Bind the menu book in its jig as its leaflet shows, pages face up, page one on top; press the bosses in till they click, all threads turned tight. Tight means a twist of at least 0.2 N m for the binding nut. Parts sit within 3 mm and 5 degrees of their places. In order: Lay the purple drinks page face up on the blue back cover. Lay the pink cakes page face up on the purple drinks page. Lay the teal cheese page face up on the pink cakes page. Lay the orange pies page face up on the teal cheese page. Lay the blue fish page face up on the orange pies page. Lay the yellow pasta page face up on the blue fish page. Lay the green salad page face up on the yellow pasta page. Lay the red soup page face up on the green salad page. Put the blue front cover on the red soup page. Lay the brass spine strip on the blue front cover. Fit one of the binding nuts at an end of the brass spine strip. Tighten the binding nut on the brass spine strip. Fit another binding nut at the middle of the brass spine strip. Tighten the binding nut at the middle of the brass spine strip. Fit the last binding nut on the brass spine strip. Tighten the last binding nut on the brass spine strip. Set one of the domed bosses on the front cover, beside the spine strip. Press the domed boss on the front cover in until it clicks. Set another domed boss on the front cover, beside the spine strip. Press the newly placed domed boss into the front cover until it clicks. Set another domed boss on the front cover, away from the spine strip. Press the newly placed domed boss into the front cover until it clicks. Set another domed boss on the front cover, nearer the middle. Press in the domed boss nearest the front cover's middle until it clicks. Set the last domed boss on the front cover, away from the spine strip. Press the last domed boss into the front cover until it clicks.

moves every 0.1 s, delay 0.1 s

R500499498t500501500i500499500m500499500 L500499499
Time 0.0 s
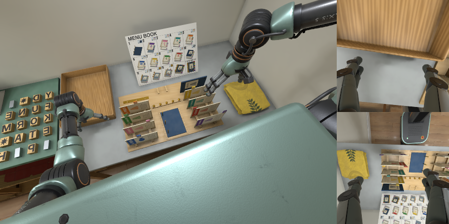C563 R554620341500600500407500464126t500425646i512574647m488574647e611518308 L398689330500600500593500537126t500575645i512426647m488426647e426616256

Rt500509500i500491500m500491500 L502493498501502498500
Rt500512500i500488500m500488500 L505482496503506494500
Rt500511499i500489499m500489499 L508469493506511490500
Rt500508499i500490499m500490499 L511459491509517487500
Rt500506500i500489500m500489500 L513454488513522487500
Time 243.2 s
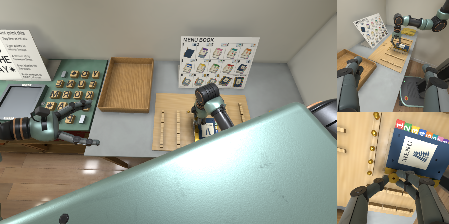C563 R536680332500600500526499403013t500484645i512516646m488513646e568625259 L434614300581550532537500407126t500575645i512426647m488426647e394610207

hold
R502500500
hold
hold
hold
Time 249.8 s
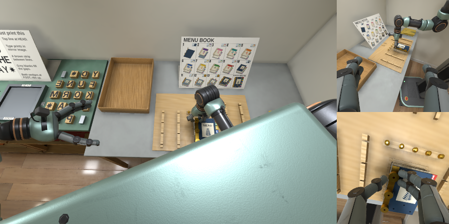C563 R536682331500600500590500544023t500479645i512520646m488518646e569625259 L434614300581550532537500407126t500575645i512426647m488426647e394610207

R502500499500442500500
R501499499500442500500
R501499499500442500500
R502499499500443500500
R502499499500443500500
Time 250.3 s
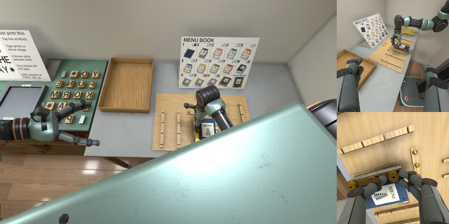C563 R537682331500600500505500600025t500479645i512521646m488520646e569625258 L434614300581550532537500407126t500575645i512426647m488426647e394610207

R502499500500442500500
R502500500500443500500
R501500500500442500500
R501499500500443500500
R501499501500442500500
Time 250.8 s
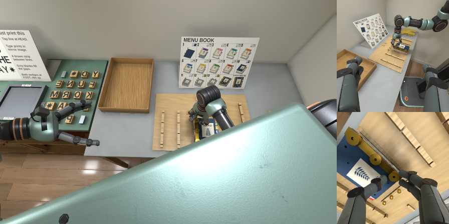C563 R537682331500600500415500553025t500479645i512521646m488520646e570625259 L434614300581550532537500407126t500575645i512426647m488426647e394610207

R501499501500442500500
R500499501500442500500
R500499500500442500500
R500500500500443500500
R500500500500442500500
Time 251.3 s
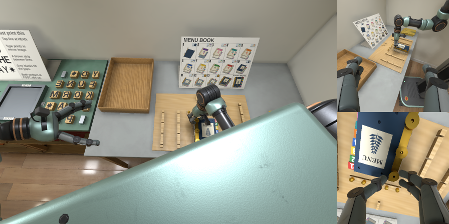C563 R537682332500600500413500451025t500479645i512521646m488520646e570625259 L434614300581550532537500407126t500575645i512426647m488426647e394610207

R500501500500443500500
R500503500500443500500
R499504499500442500500
R499504499500443500500
R499503499500459500500
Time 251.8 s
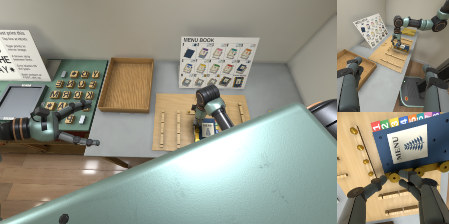C563 R537683332500600500500500400025t500479645i512521646m488520646e569625259 L434614300581550532537500407126t500575645i512426647m488426647e394610207

R500501500501481500500
hold
R501499499
hold
hold
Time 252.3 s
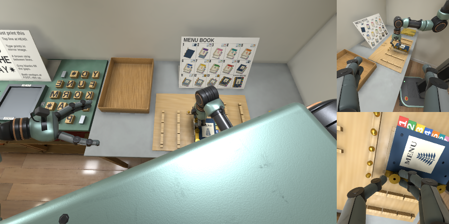C563 R536684332500600500527500404025t500479645i512521646m488520646e568625259 L434614300581550532537500407126t500575645i512426647m488426647e394610207

R501499499t500505500i500495500m500495500
R501499499500501501500
Rt500505500
R501499499500501500500t500501500i500499500m500499500
Rt500508497i500494498m500493498
R501499499500503500500t500517493i500487495m500486495
